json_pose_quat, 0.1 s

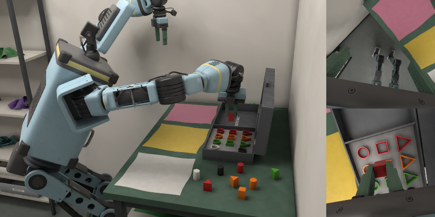R 667 -297 140, 12 18 -98, 79 -61 -2, 21. L 518 192 392, 1 0 -100, 0 -100 0, 110. Base. Camera 0 -1485 718, 27 89 -37, 95 -31 -5
{"right": {"position": [0.667, -0.297, 0.140], "rotation": [0.055, -0.893, -0.438, -0.093], "gripper": 0.021}, "left": {"position": [0.518, 0.192, 0.392], "rotation": [0.001, -1.000, 0.000, -0.003], "gripper": 0.110}, "base": [0.000, 0.000, 0.000]}

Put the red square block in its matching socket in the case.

{"right": {"position": [0.667, -0.296, 0.141], "rotation": [0.055, -0.893, -0.438, -0.094], "gripper": 0.015}, "left": {"position": [0.517, 0.193, 0.392], "rotation": [0.002, -1.000, -0.001, -0.003]}, "base": [0.002, -0.007, 0.030]}
